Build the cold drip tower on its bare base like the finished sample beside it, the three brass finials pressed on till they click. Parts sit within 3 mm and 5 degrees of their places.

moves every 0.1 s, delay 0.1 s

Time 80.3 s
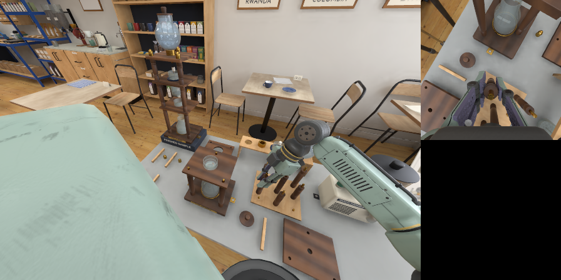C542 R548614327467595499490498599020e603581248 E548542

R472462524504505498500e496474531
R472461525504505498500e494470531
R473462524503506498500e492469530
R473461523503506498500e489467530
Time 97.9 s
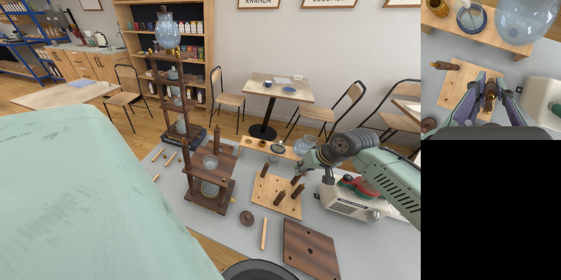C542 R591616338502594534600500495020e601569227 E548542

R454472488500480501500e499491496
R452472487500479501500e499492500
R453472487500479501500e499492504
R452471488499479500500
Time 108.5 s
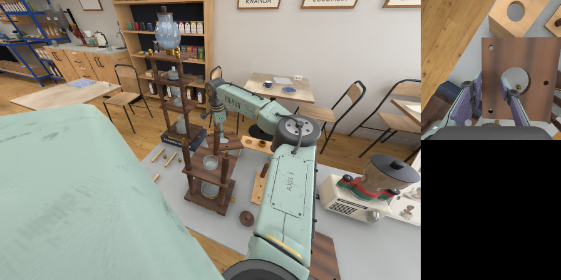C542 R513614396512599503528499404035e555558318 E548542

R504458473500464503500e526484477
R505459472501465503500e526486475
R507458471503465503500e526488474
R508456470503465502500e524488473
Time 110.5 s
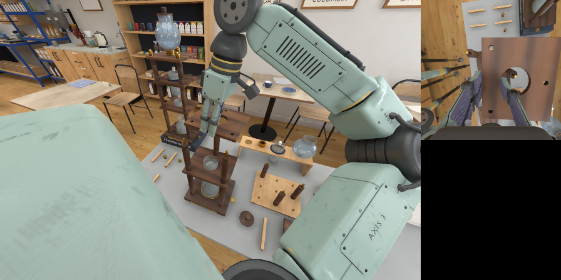C542 R500557331482598502542506591035e579545293 E548542

R498500497500497500500
hold
hold
hold
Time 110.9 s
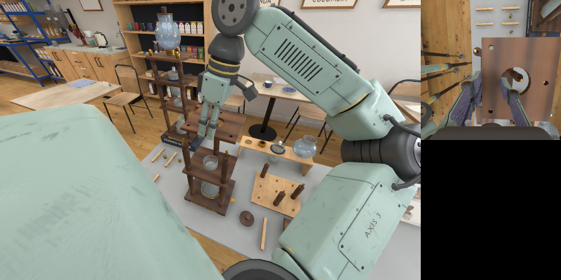C542 R499558330482598501538506592035e579545294 E548542

hold
R497499491
R494499482501500499500
R492500478
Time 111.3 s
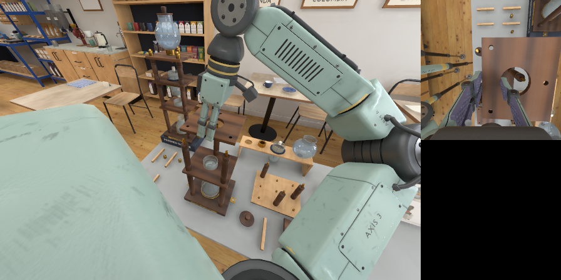C542 R498558326482598501538506592035e579545293 E548542

R492502481
R495506489
R499511495
R500513499
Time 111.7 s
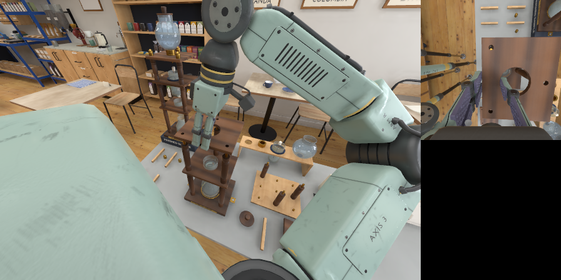C542 R496560321483598502538505592035e580545292 E548542

R500513500
R500512500
R501511500
R501507500
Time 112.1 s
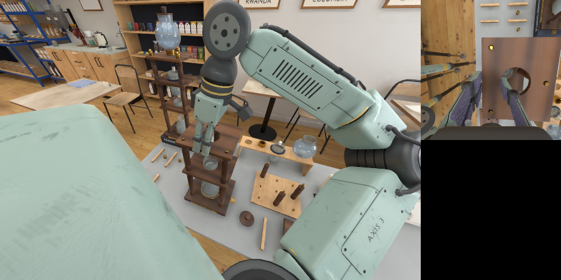C542 R496565321482598502538505592035e581548292 E548542

hold
hold
R500500500500500500514
hold
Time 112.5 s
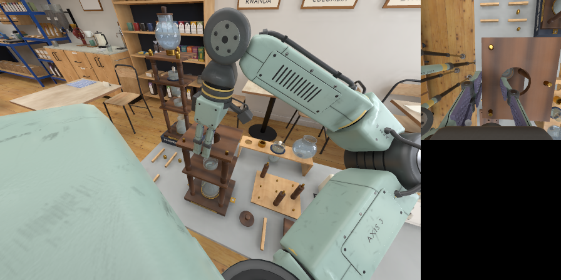C542 R496566321482598502538505592036e582549292 E548542

hold
hold
hold
hold
R500487501e497490498
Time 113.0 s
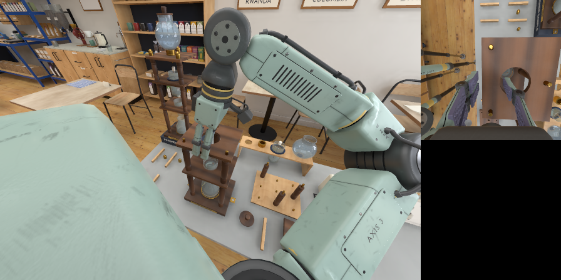C542 R496566321482598502538505592050e582549292 E548542

R500474501
R499469500
R499473499
R500483500
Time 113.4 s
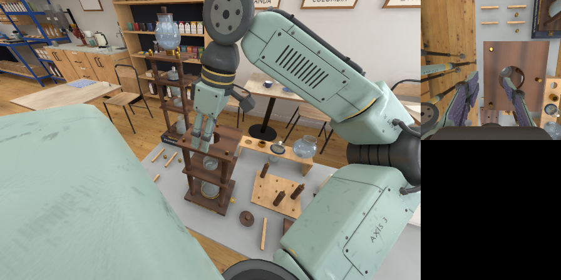C542 R496556321482598502538505592050e579542292 E548542

hold
hold
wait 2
B499500500
B491497500
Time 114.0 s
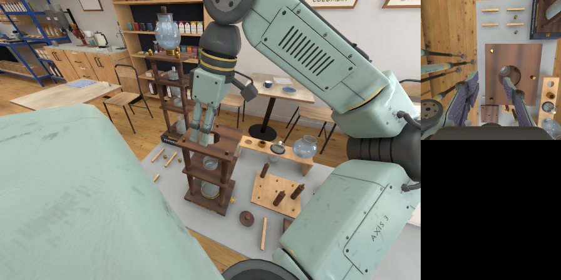C542 R496554321482598502538505592050e578542292 E548542

B478491500
B463484500
B452479499
B448477499
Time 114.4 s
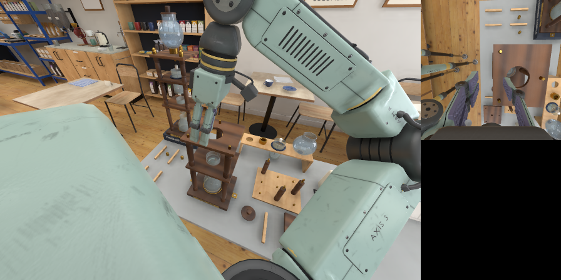C542 R496554321482598501538506592050e577542289 E548542

B452479499
B462484500
B476490500
hold
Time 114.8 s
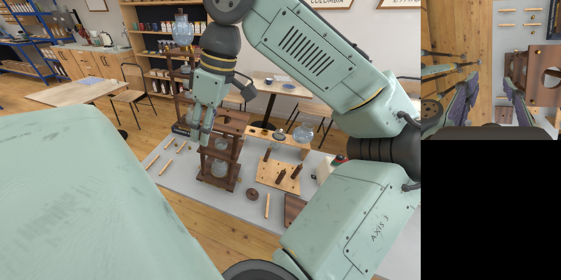C541 R496554321482598502538505592050e578542291 E548542

hold
hold
hold
hold
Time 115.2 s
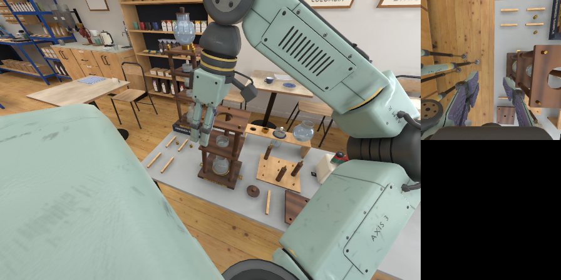C542 R496554321482598501538506592050e578541291 E548542

hold
hold
hold
R514504507503499499532e509504491
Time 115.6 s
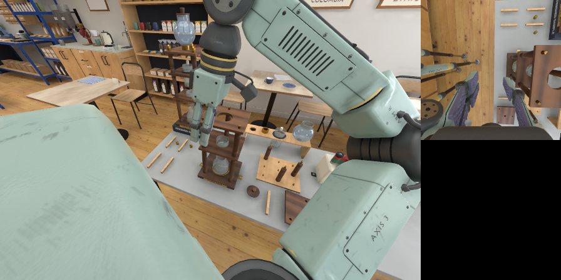C542 R496554321482598502538505592050e578542292 E548542

R530508515507498499500e519505477
R543511520509496497500e524503466
R548512523509495495500e522504466
R549513525507494492500e516500470
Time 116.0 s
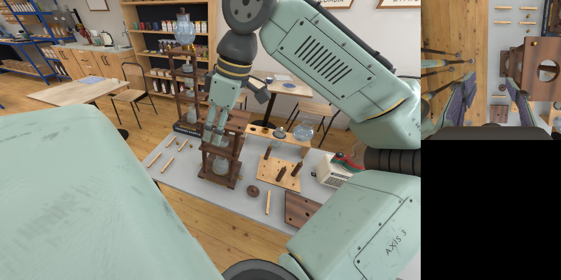C542 R509557327485598510534496594068e586544281 E548542

R549513527505494490500e510497476
R548513529503493488500e505498487
R546514531502492487500e501500496
R544516534501492486500e498491495
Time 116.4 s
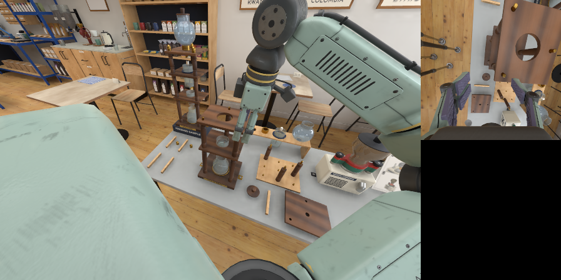C542 R529563339497599515524486596082e589544274 E548542

R542517535501492486500e497491497
R541519535502493487500e498498503
R539521536502493488500e499506508
R538523537502494489500e500508509
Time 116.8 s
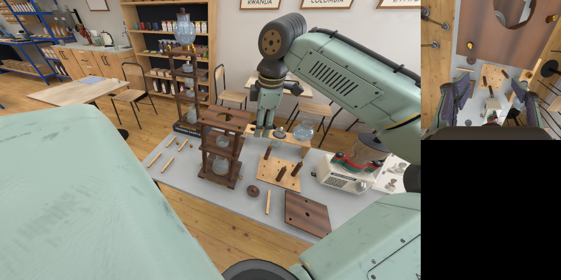C542 R546570352513598517510482598082e589543275 E548542

R537524538502494489500e499509511
R535524538502494489500e498509512
R536525538502493489500e498510513
R534525537501493489500e497509514
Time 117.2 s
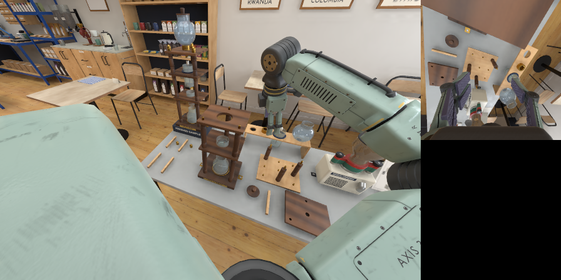C542 R562580368526595520499480598082e588546280 E548542

R534525537500493488500e495510517
R535526538499493487500e494515520
R535526538499492487500
R534526537498491487500
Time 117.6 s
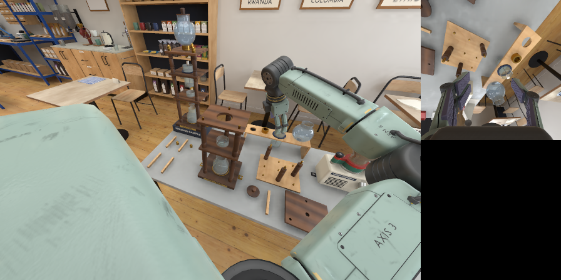C542 R575589381537590521487482598082e586550286 E548542

R533525537497491487500
R533526538497490486500
R532525537496490486500e485511524
R528522532496491487500
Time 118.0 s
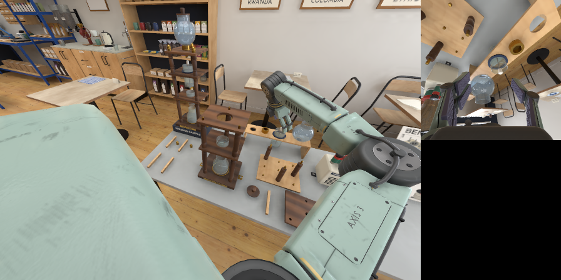C542 R591601397552582523470492595082e581558297 E548542

R521516526497493490500
R511509515499495494500
R504503507
hold
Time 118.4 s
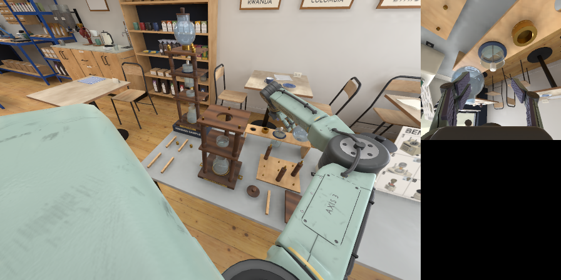C542 R599607406559577524462501592082e577560302 E548542

R499500501
hold
hold
hold
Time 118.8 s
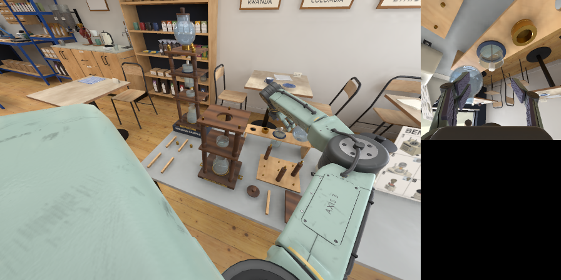C542 R599607406559577525461500592082e577560302 E548542

R499510501500500500490
R499520502
R499527502
R500527501
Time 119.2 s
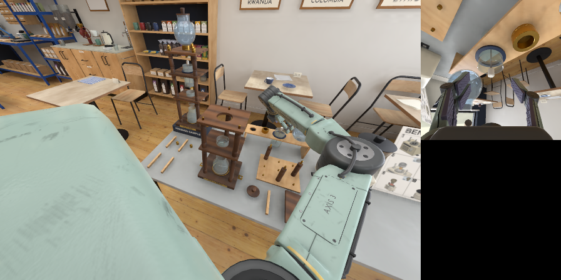C542 R598614407559577524461500592082e578564303 E548542

R500521500e501507501
R500514499500500500469
R500507499
R500505500
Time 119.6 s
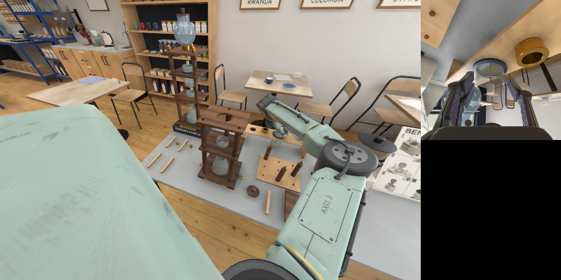C542 R598620407559577525461500592059e578567303 E548542

hold
hold
hold
R500495501
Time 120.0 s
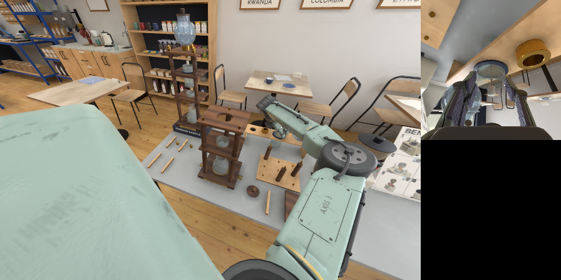C542 R598620407559577524462500592055e578567303 E548542

R500487501
R500475500
R500467500
R500462500
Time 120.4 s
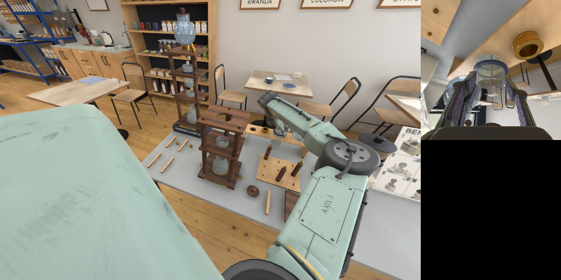C542 R598612407559577525461500592055e578563303 E548542

R500460500
R499460499e494479499
R497459498501499499500e495477498
R487459493500494499500
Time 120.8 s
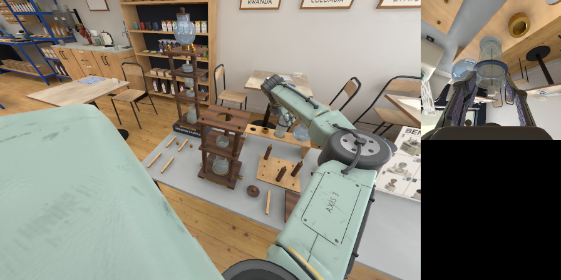C542 R598595406559577525461500592055e576555302 E548542

R476461487500489500500
R469461483500487500500
R466461481500486500500e512488479
R466461481500485500500e510490482
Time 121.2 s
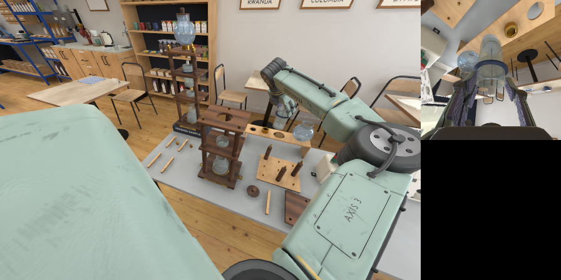C542 R586579400554576535446500584055e580547294 E548542

R466461481499484501500e508490482
R466461482499485500500e507496487
R465460481500485500500e505496490
R466461482500485500500
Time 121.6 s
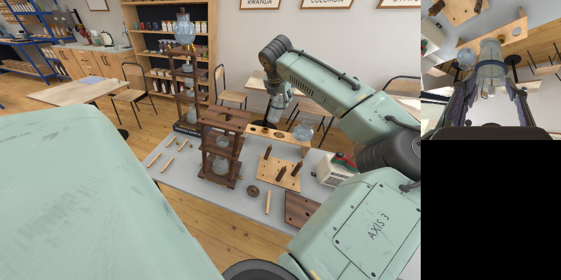C542 R572564392545577546429500570055e583545287 E548542

R465460481500484500500
R466461481500485500500
R465460481500484500500
R465461481500484500500e496485493
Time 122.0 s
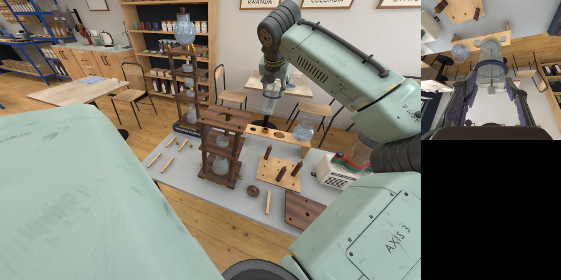C542 R560549386536576554417500555055e583541284 E548542

R463462480500484501500e495485494
R460468478500483501500e496489495
R456476476500481500500e498495497
R453485475500479500500e501500499
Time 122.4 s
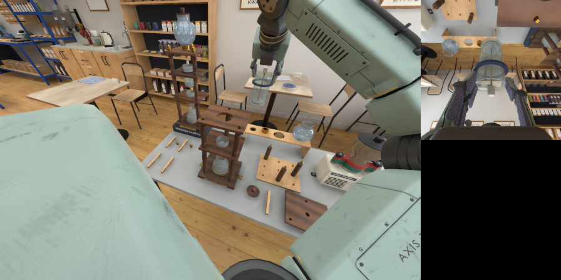C542 R542534376520577561405500531055e581535281 E548542

R451491473500478500500e502504502
R451497473499478500500e502506504
R452500474499479500500e501508506
R459504478500482501500e501509507
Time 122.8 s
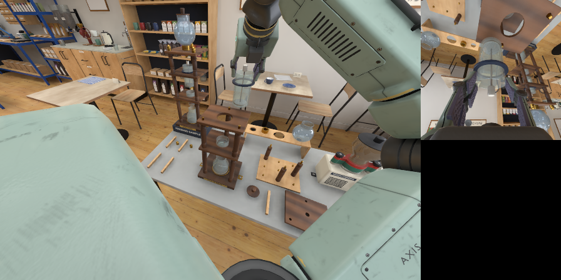C542 R522532365501577564400501501055e582537282 E548542

R470508484500487501500e502510506
R481508490499491501500e502507504
R491504495e501504502
R497501498500498500500
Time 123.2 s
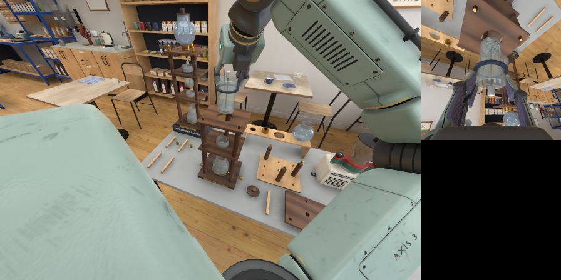C542 R513534360492577563401500487055e582539284 E548542

hold
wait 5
R501500500
hold
hold
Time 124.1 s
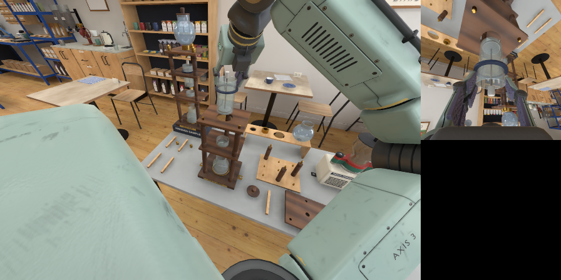C542 R513535360491577564401500486055e582540284 E548542

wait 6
R500503500
R500506501
R500509501
R500510500
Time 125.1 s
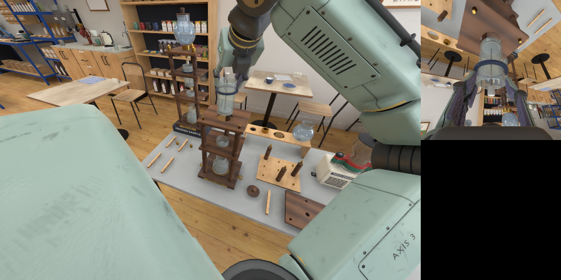C542 R513536360491577564401500487055e583541284 E548542

R500512500
R501512500
R500511500
R500510499
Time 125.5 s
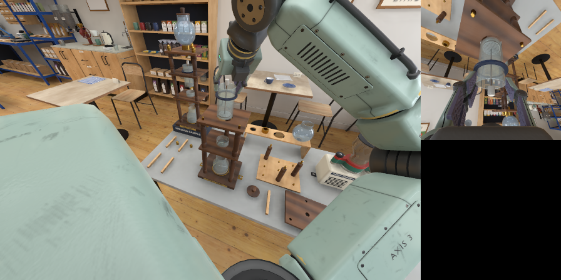C542 R513541360491577564401500487055e585544284 E548542

R500506499
hold
hold
hold
